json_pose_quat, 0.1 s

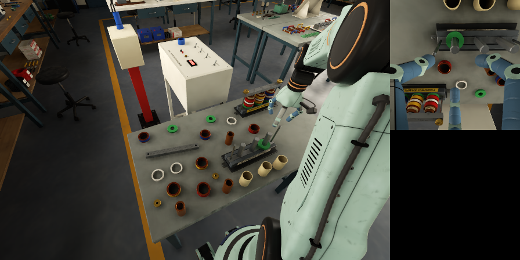R 328 -336 232, 0 1 -100, 51 86 1, 67, tips 0 -41 146, 36 21 146, -36 20 146. Base. Camera 42 178 709, 59 -27 -76, -42 -91 0
{"arm": {"position": [0.328, -0.336, 0.232], "rotation": [0.000, 0.262, 0.965, 0.003], "gripper": 0.067, "thumb": [0.000, -0.041, 0.146], "index": [0.036, 0.021, 0.146], "middle": [-0.036, 0.020, 0.146]}, "base": [0.000, 0.000, 0.000]}

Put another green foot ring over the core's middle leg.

{"arm": {"position": [0.331, -0.335, 0.235], "thumb": [0.000, -0.042, 0.146]}}
